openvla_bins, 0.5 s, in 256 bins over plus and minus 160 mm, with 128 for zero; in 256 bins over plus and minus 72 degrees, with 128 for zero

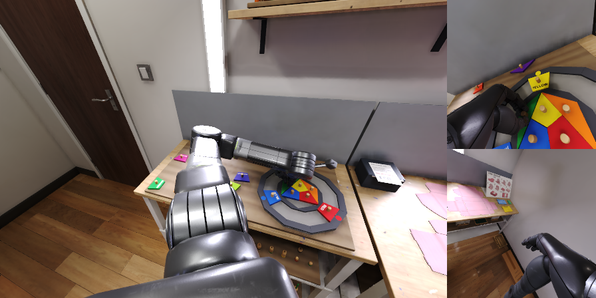R 366 252 -325, 5 81 59, 98 -15 12, 96, tips 15 -12 123, 21 106 124, 4 106 125, -13 107 122, -28 104 102. L 270 138 696, 12 79 60, 1 60 -80, 5, tips 14 -36 125, 24 -57 126, 7 -56 125, -10 -41 63, -21 -39 57. Base. Head 79 36. Camera 582, -5 -81 -59

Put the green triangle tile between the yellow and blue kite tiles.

128 128 128 128 128 128 255 128 128 128 128 128 128 128 128 128 128 128 128 128 128 128 123 115 119 128 128 128 57 128 136 128 128 120 128 128 120 128 128 128 129 128 128 129 128 128 128 128 128
